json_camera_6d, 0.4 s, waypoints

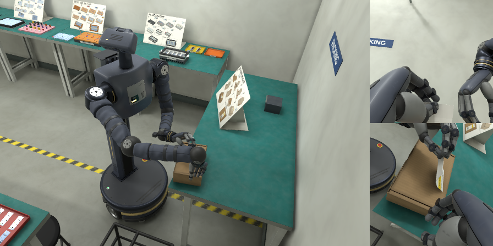R 35 259 1282, -20 87 46, 31 -39 87, 18, tips 15 30 124, 21 63 125, 4 64 126, -12 64 121, -27 66 109. L 26 134 1368, 50 71 -50, -61 69 39, 0, tips 14 -43 123, 22 -55 126, 4 -53 124, -12 -50 122, -28 -52 109. Base. Camera 1956, 5 -76 -65
{"right": {"position": [0.035, 0.259, 1.282], "rotation": [-0.931, -0.311, 0.191, 0.308, -0.388, 0.869], "gripper": 0.018, "thumb": [0.015, 0.030, 0.124], "index": [0.021, 0.063, 0.125], "middle": [0.004, 0.064, 0.126], "ring": [-0.012, 0.064, 0.121], "little": [-0.027, 0.066, 0.109]}, "left": {"position": [0.026, 0.134, 1.368], "rotation": [-0.623, -0.108, -0.775, -0.606, 0.693, 0.390], "gripper": 0.000, "thumb": [0.014, -0.043, 0.123], "index": [0.022, -0.055, 0.126], "middle": [0.004, -0.053, 0.124], "ring": [-0.012, -0.050, 0.122], "little": [-0.028, -0.052, 0.109]}, "base": [0.000, 0.000, 0.000]}

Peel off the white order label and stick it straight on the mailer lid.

{"right": {"position": [0.035, 0.259, 1.282], "rotation": [-0.931, -0.311, 0.192, 0.308, -0.388, 0.869], "gripper": 0.018, "thumb": [0.015, 0.030, 0.124], "index": [0.021, 0.063, 0.125], "middle": [0.004, 0.065, 0.126], "ring": [-0.013, 0.065, 0.122], "little": [-0.027, 0.066, 0.109]}, "left": {"position": [0.018, 0.133, 1.377], "rotation": [-0.623, -0.108, -0.775, -0.606, 0.693, 0.390], "gripper": 0.013, "thumb": [0.015, -0.031, 0.124], "index": [0.022, -0.061, 0.125], "middle": [0.004, -0.061, 0.125], "ring": [-0.012, -0.061, 0.122], "little": [-0.028, -0.062, 0.109]}, "base": [0.000, 0.000, 0.000]}
